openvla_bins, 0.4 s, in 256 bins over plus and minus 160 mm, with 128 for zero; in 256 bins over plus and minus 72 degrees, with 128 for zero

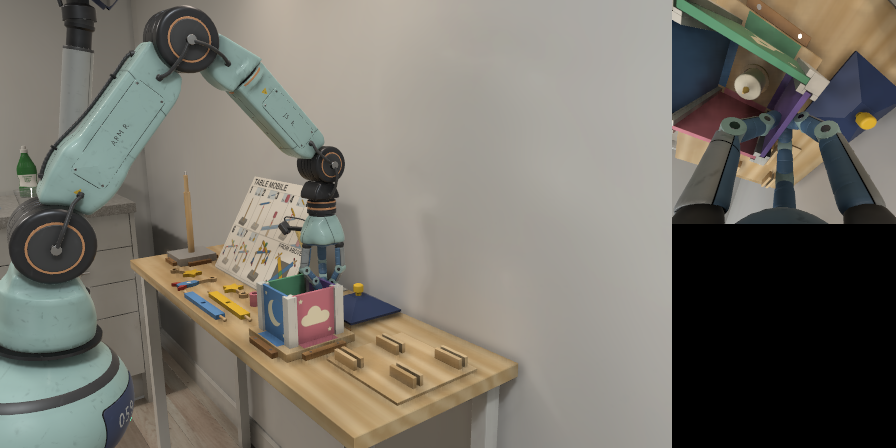R -26 126 1118, 2 98 19, 82 -12 56, 0, tips 0 -11 146, 5 4 146, -5 4 146. Base. Camera 462, -2 -98 -21

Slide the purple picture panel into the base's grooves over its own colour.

128 128 128 128 128 128 9 128 103 143 154 145 152 101 145 152 128 128 128
